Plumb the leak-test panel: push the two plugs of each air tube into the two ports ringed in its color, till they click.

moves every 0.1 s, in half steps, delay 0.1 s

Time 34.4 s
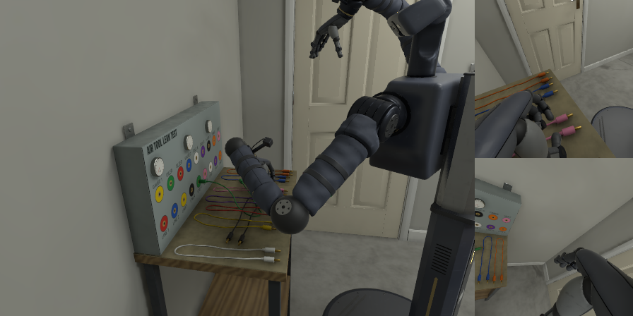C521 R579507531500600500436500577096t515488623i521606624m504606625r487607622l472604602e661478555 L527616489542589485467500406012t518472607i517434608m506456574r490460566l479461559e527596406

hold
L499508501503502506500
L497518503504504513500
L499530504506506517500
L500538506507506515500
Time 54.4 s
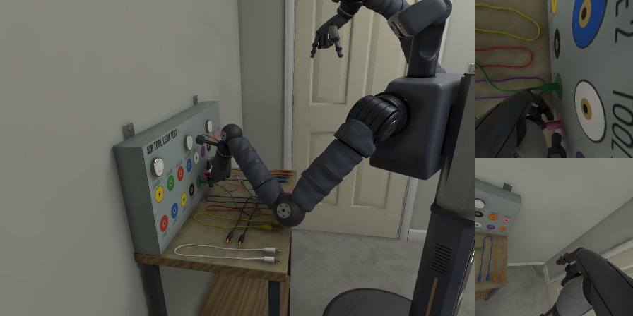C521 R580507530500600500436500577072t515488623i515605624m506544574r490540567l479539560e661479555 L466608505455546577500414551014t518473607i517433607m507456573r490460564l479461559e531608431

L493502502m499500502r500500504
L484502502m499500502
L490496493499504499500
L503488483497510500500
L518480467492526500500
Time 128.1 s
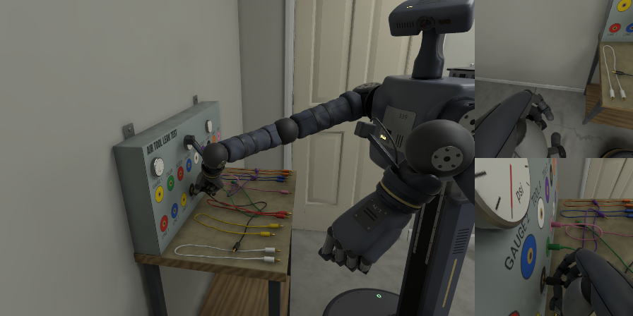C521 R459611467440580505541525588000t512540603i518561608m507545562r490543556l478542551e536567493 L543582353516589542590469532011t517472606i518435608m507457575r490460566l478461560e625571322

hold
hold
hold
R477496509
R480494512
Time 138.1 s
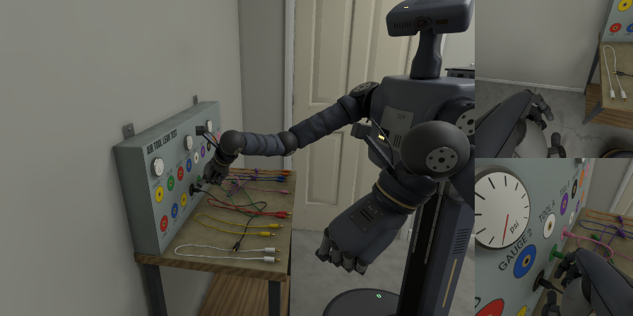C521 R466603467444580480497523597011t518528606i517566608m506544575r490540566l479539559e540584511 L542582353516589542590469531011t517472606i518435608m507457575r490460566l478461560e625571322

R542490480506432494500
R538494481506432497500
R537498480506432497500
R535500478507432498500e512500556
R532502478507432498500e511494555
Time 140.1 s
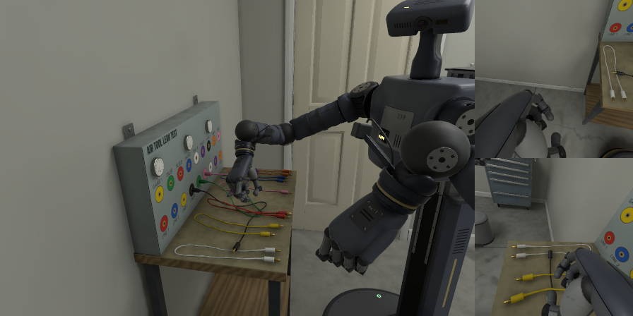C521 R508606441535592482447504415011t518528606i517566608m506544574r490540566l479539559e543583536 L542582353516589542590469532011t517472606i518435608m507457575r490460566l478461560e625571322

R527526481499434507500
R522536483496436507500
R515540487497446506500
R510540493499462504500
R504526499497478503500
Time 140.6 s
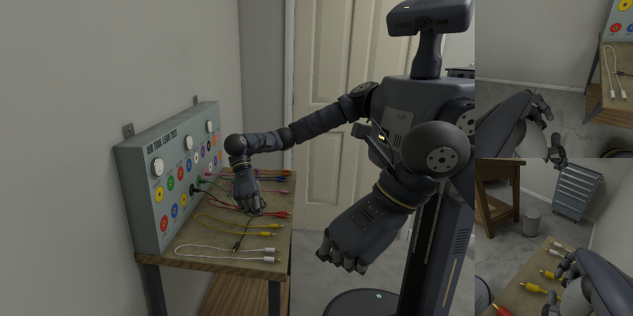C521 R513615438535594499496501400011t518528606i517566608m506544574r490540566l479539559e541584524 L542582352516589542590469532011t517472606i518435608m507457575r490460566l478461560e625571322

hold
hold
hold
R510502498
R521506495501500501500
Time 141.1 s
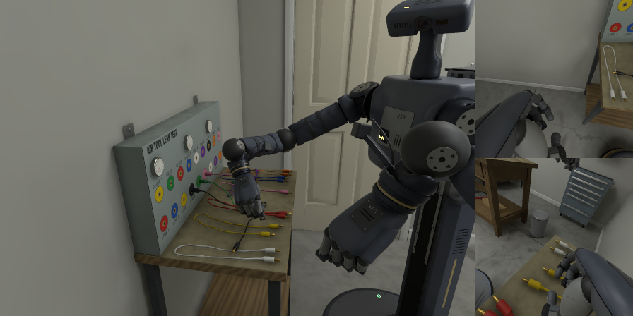C521 R514617438535594499500499400011t518528606i517566608m506544574r490540566l479539559e542585524 L542582353516589542590469532011t517472606i518435608m507457575r490460566l478461560e625571322

R530514495
R531522497501500501500
R521532498
R507538498e506510503
R501534499
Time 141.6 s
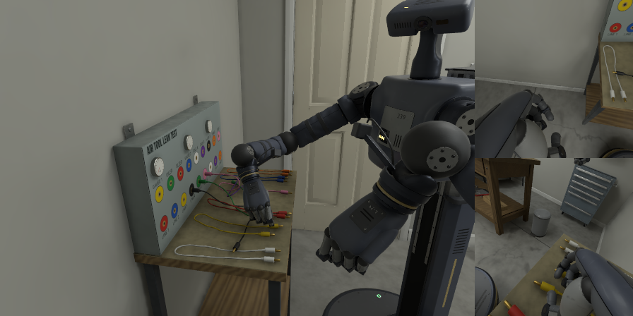C521 R520624437534594501500501400011t518528606i517566608m506544574r490540566l479539559e544589526 L542582353516589542590469532011t517472606i518435608m507457575r490460566l478461560e625571322

R500524500
R500518500
R500514500
R500508500
hold
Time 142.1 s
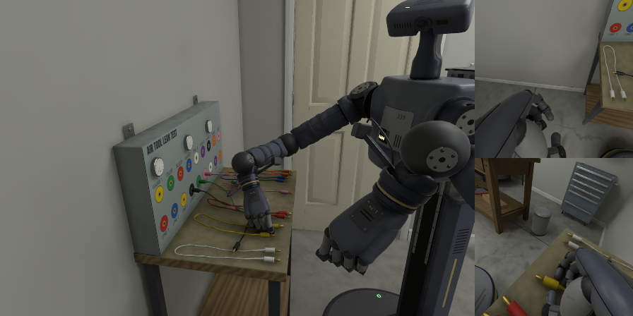C521 R519628437534594500500500400011t518528606i517566608m506543574r490540566l479539559e545590526 L542582353516589542590469532011t517472606i518435608m507457575r490460566l478461560e625571322

hold
hold
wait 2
Rt500505500i501495500
hold
hold
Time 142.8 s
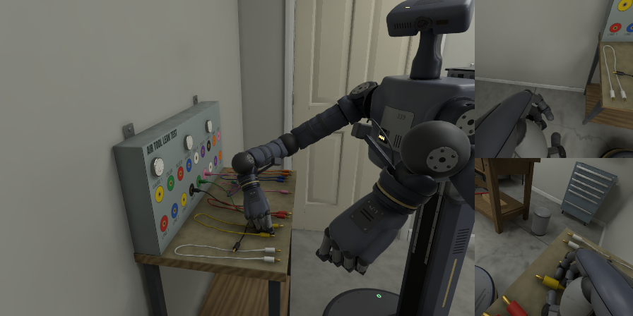C521 R519628437534594500500500400008t518530606i518563608m506543574r490540566l479539559e545590526 L542582353516589542590469532011t517472606i518435608m507457575r490460566l478461560e625571322

Ri500495500
hold
Ri500498500
Rt500507496i501493496m500500499r500500499l500500499
Rt501517491i503485490m500500497r500500497l500500497
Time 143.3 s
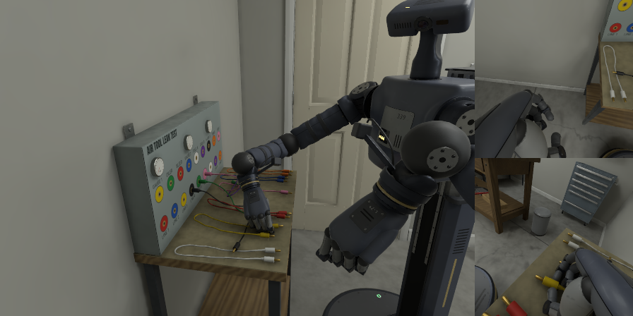C521 R519628437534594500500500400003t518533606i518559608m506543574r490540566l479539559e545590526 L542582353516589542590469532011t517472606i518435608m507457575r490460566l478461560e625571322

Rt503523485i505479484
Rt503518490i504483489m500500497r500500497
R500490500501506499500t502516492i502485492m500500497r500500497l501501498
R497472500504516499500t501511496i502489496m500500497r500500497l501501498
R492454503510532498500t501510495i502490496m500500497r500500497l501501498
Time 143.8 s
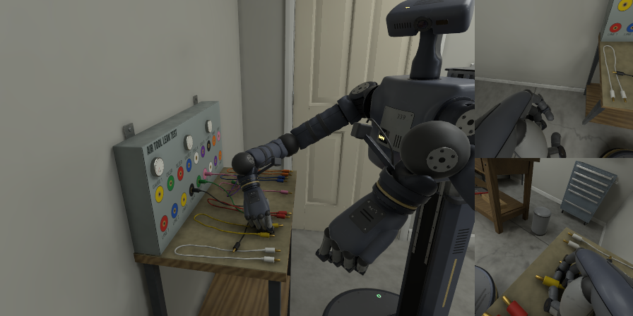C521 R519627437534594500496502400000t518535605i519557606m506544570r490540562l479540555e545590527 L542582353516589542590469532011t517472606i518435608m507457575r490460566l478461560e625571322

R486446506516550496500m500500497r500500497l500500498
R480448506517562491500t502511493i500488493m500500497l500500498
R475458506517566488500t502514492i501486492m500500497r500501497l500500498
R470468507515566487500t503517490i503484490m500500497l500501498
R469476509515566484500t503519488i504482488m500501498
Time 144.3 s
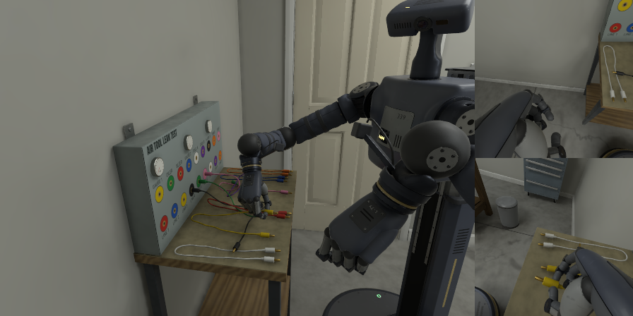C521 R514614438539592495449517416000t517535605i519557607m506544565r490540558l479540552e542583531 L542582353516589542590469532011t517472606i518435608m507457575r490460566l478461560e625571322

R469480509514566483500t504521486i504480486m500501498r499501499
R469482506511566483500t503521487i504481487m500501499l500501499
R468484507508566483500t503518489i504483489m500501499r499501499
R468488507505566480500t502514492i503486492m500501498r500501498
R468492507504566479500t502510495i502490495m500501499e494490492
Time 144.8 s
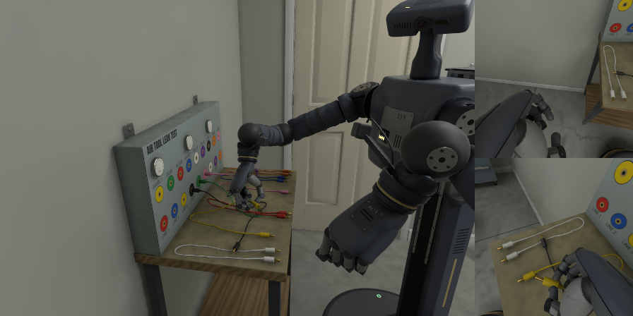C521 R506609440545586477414536464001t518535605i519557607m506545562r490542556l478542551e540580530 L542582353516589542590469532011t517472606i518435608m507457575r490460566l478461560e625571322

R469492509501566479500r500502499e496492493
R469494509500566480500m500500501e498498493
R469498509497566480500e500504492
R468500507494566480500e501508493
R468500507490568482500e503510494
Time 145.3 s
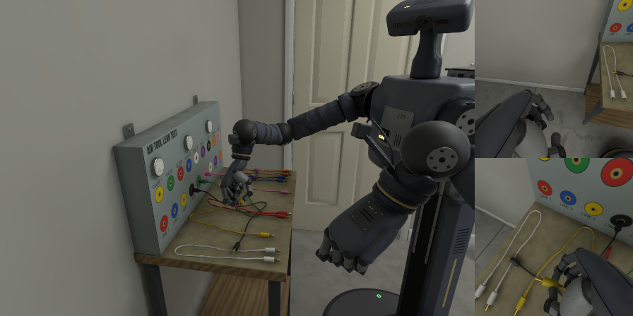C521 R497607441538577449417553518002t518535606i520557608m506546562r490543555l478542550e540580527 L542582353516589542590469532011t517472606i518435608m507457575r490460566l478461560e625571322

R470502507488568483500
R470504507487566485500
R470506507486566486500
R468506507484566487500
R468510507483566489500
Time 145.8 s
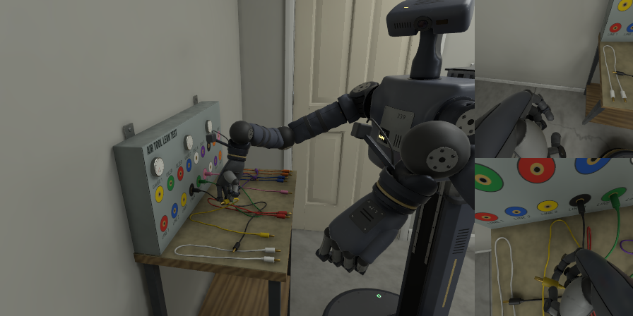C521 R487608442508565425451568554002t518535606i520557608m506546562r490544555l478542550e542585526 L542582353516589542590469532011t517472606i518435608m507457575r490460566l478461560e625571322

R465508508483566492500
R462508508482568493500e508518489
R459508508480568497500e508516489
R455508509480566500500e510520479
R446506512480562500500e514528460
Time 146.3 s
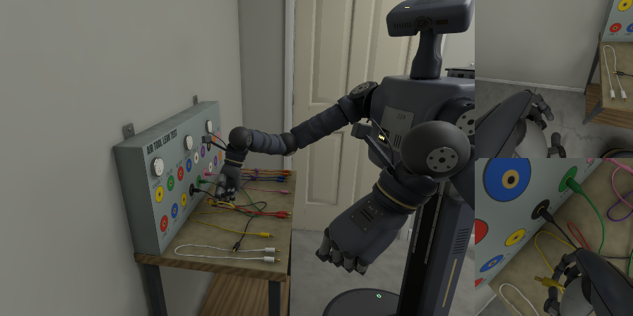C521 R475610444462552423492581559002t518535606i520557608m506546562r490544555l478542550e544590521 L542582353516589542590469532011t517472606i518435608m507457575r490460566l478461560e625571322

R449504512483552500500e509522459
R458502509489538503500t502512494i501488493r500500501
R472502506494524503500i501489493
R487500504t503511495
hold
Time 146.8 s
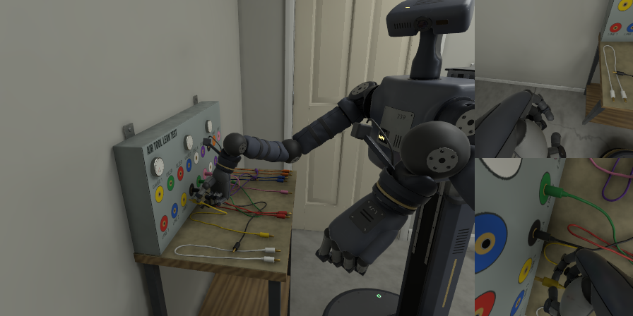C521 R463610447436544437512587548002t518535606i520557607m506546562r490543556l478542550e545593514 L542582353516589542590469532011t517472606i518435608m507457575r490460566l478461560e625571322

Ri501490494
hold
hold
R499500501500498497500
R496500504499498496500
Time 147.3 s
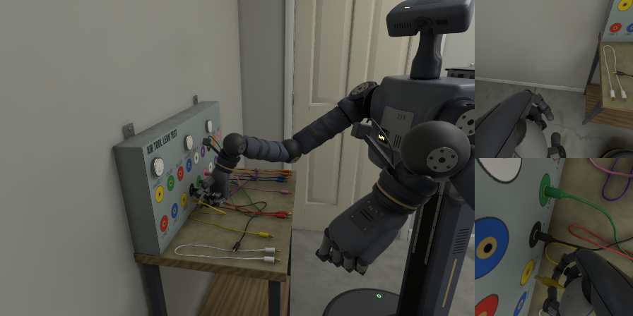C521 R462610447436544437512587548002t519534606i520557607m506546562r490543556l478542550e545593515 L542582353516589542590469532011t517472606i518435608m507457575r490460566l478461560e625571322

R493500504499498496500
R492500503
R492500500
R492500500
R492498503t500512494i501488494
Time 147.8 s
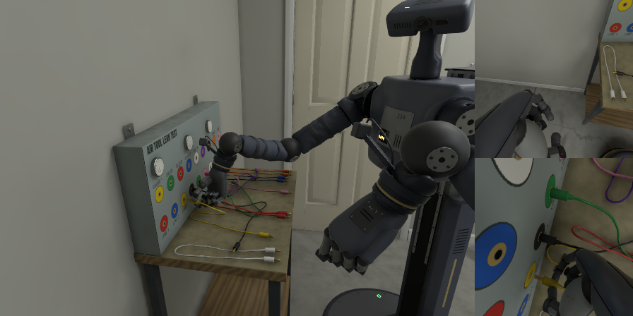C521 R460611448438545436513587548002t519534606i520557607m506546562r490543556l478542550e544591514 L542582353516589542590469532011t517472606i518435608m507457575r490460566l478461560e625571322

R492498503
R492500503
R492500503
R493500502
R493500502t502514493i497488493
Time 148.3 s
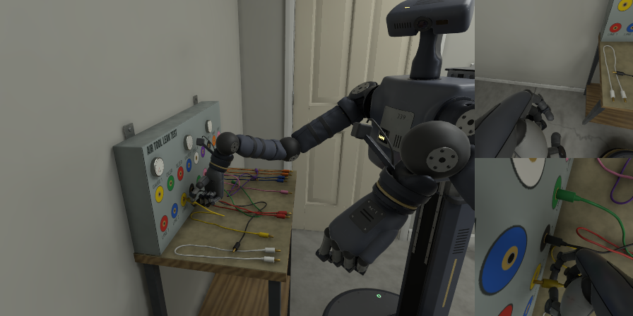C521 R458610448438545436513587548001t516535606i524556608m506546562r490543556l478542550e544590513 L542582353516589542590469532011t517472606i518435608m507457575r490460566l478461560e625571322

R494500503t504516491i498486491
Rt505519489i499483489
Rt506521488i501481487
Rt506523486i504479485
Rt507525484i505477483
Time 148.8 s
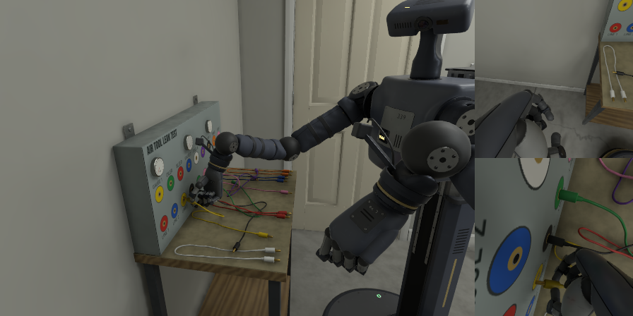C521 R458610448438545436513587548001t514535605i519556607m506546562r490543556l478542550e543590513 L542582353516589542590469532011t517472606i518435608m507457575r490460566l478461560e625571322

Rt507526482i505476481
R497498506501502501500t508527481
R497496509500506503500i506475480
R494494509501518501500
R492494506501528499500e512514453
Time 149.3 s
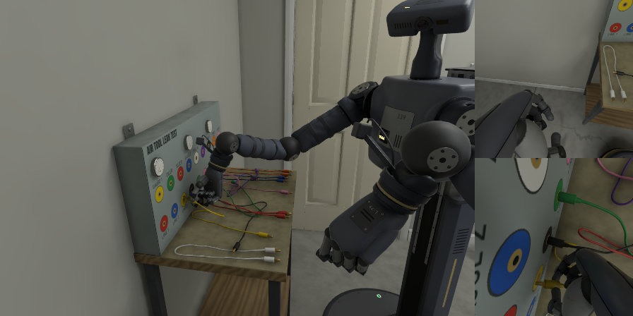C521 R457610449435544439514587548000t512536605i519556607m506546562r490543556l478542550e544590513 L542582353516589542590469532011t517472606i518435608m507457575r490460566l478461560e625571322

R487492504501530499500e520522425
R486498503501528499500e519516426
R482498504501516499500e506500453
R480498506500504497500
R483496506500498497500
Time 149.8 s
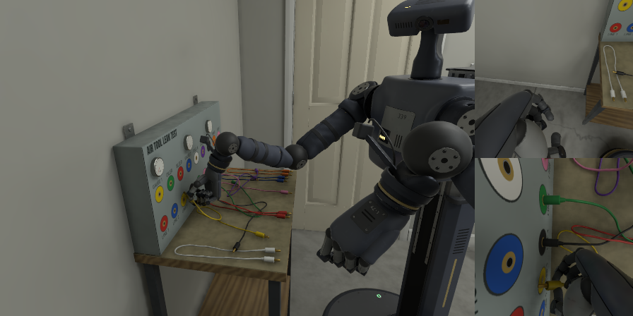C521 R454609450424546453524586545000t510538603i519556607m506546562r490543556l478542550e546593499 L542582352516589542590469531011t517472606i518435608m507457575r490460566l478461560e625571322

R489498503499496499500t511523486i506476482
R493500502t508519489i504483488m500499500r500500499
R494500500t508517490i504485489
R493500502t508519489i504484488
R492500503t508521486i504482485
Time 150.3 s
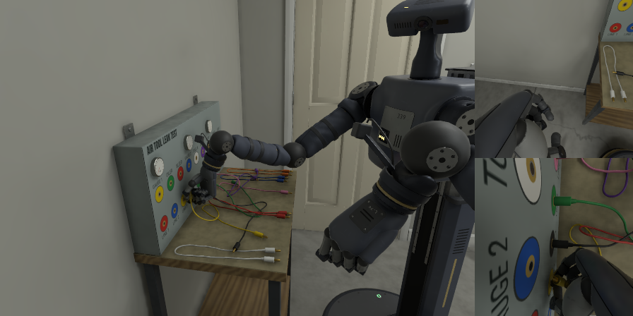C521 R452608451426546452524586545000t513541604i520549606m506546562r490543555l478542550e545591499 L542582353516589542590469531011t517472606i518435608m507457575r490460566l478461560e625571322

R492500503t509523484i505480483
Rt510525481i506478480m500500501
hold
Rt510526480i506477478
R493500502
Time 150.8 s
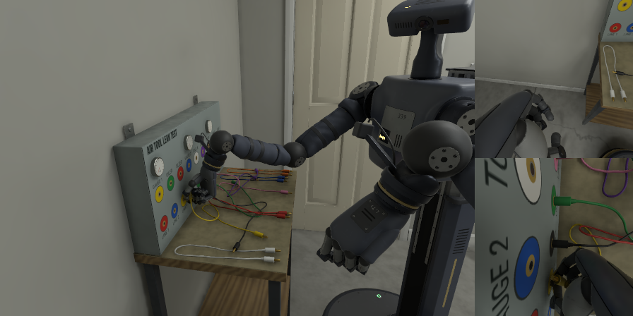C521 R452608451426546452524586545000t512543605i520549607m506546562r490543555l478542550e546591499 L542582353516589542590469532011t517472606i518435608m507457575r490460566l478461560e625571322

R506502500500494500500
R521504495501488501500i506476477
R545506491500480503500t510525480i506477478
R559502488499476504500t510521485i505481483m500499500
R554502491499480504500t510520487i504484485
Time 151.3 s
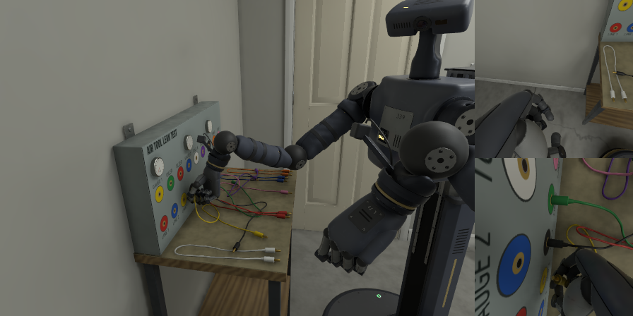C521 R459609449431545444518586547000t512545604i520545606m506547562r490543555l478542550e550598502 L542582353516589542590469531011t517472606i518435608m507457575r490460566l478461560e625571322

R540504494500484503500t510522484i505483482
R521504495t510522484
Rt509519488i504485486
hold
hold
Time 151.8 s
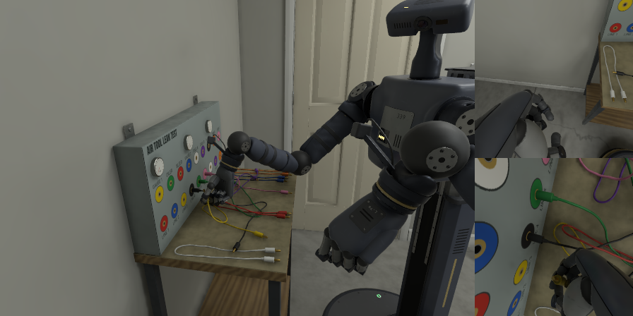C521 R466609448435544437512587549000t511545605i520545607m506546562r490543555l478542550e553602504 L542582353516589542590469531011t517472606i518435608m507457575r490460566l478461560e625571322

R517498497504494499500i504485485e499500510
R534498494510484496500
R544498492523470491500
R547498490534456485500
R535496492541448484500t510520486i504484484e461452509
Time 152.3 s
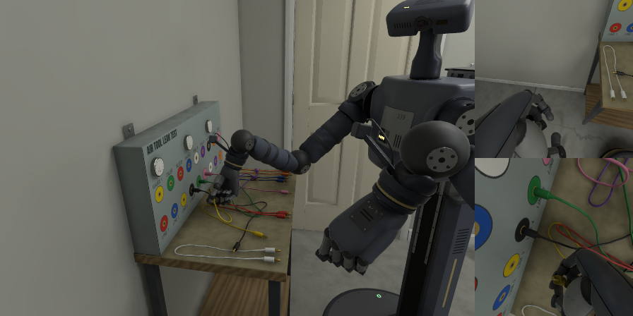C521 R474609446449555434507579560000t511545605i520545607m506546562r490543555l478542550e551599506 L542582353516589542590469532011t517472606i518435608m507457575r490460566l478461560e625571322

R520496497544446484500t510522483i505482481e447428520
R511498500546448484500t511524481i505481479m500499501e442412519
R510498501548448488500t511525480i506480478e448408511
R508496500549450492500e458410498
R510496498551450494500t511523482i505482480e466412486
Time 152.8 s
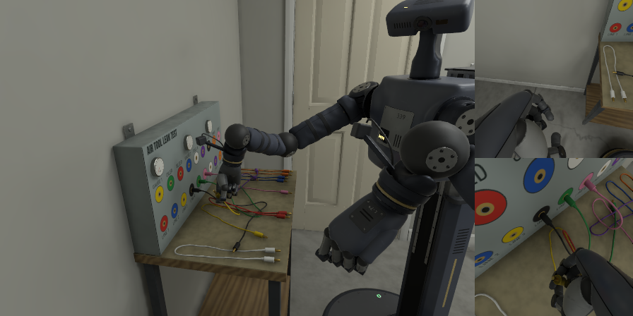C521 R481610446488585449478547585000t511545604i520544606m506547562r490543555l478542550e537577509 L542582353516589542590469532011t517472606i518435608m507457575r490460566l478461560e625570322

R511504497552452495500t510520485i504486486m500499500e476422476
R510520498551454499500t509518487i503488488e483432472
R508548500545460502500m500498501e493462470
R504570501537470505500e504500470
R503564500521482504500e507520476
